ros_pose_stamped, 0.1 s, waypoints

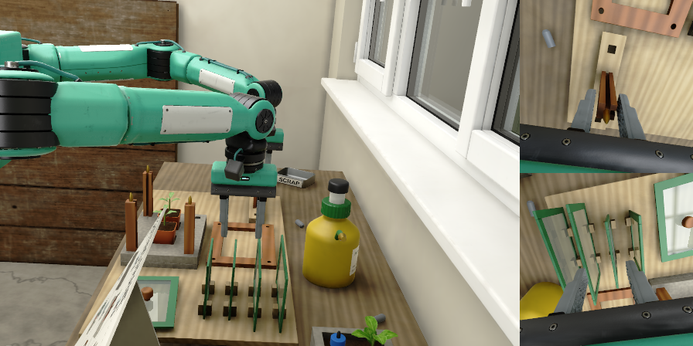R 675 -236 166, 0 0 -100, -100 1 0, 50. L 715 199 123, 0 0 -100, -100 1 0, 28. Base. Camera 668 -1088 567, 4 95 -32, 100 -2 6
right_pose: {position: {x: 0.6746, y: -0.2357, z: 0.1656}, orientation: {x: -0.705, y: 0.710, z: 0.000, w: 0.001}}
right_gripper: {position: 0.0496}
left_pose: {position: {x: 0.7154, y: 0.1985, z: 0.1227}, orientation: {x: 0.705, y: -0.709, z: 0.001, w: 0.001}}
left_gripper: {position: 0.0278}
base: {forward: 0.0000, left: 0.0000, turn_left: 0.000}

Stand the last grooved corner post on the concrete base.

right_pose: {position: {x: 0.6748, y: -0.2361, z: 0.1653}, orientation: {x: -0.707, y: 0.707, z: 0.000, w: 0.001}}
left_pose: {position: {x: 0.7154, y: 0.1987, z: 0.1230}, orientation: {x: 0.706, y: -0.708, z: 0.002, w: 0.001}}
left_gripper: {position: 0.0004}
base: {forward: -0.0001, left: 0.0003, turn_left: 0.000}
